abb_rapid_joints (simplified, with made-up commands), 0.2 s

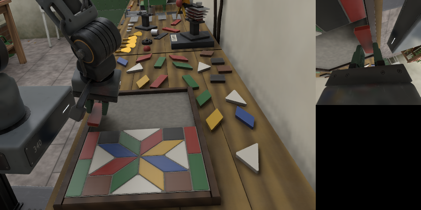R joints 8 11 136 21 53 -118, 322 16 48, -24 33 -91, -97 -10 22, 25. Torso joints 329. Camera 541 -528 365, -12 86 -50, 99 10 -6
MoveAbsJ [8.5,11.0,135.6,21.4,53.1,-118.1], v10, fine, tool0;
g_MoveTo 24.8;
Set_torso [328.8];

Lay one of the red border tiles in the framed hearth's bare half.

MoveAbsJ [8.6,12.4,135.3,21.7,52.7,-118.5], v30, fine, tool0;
g_MoveTo 18.9;
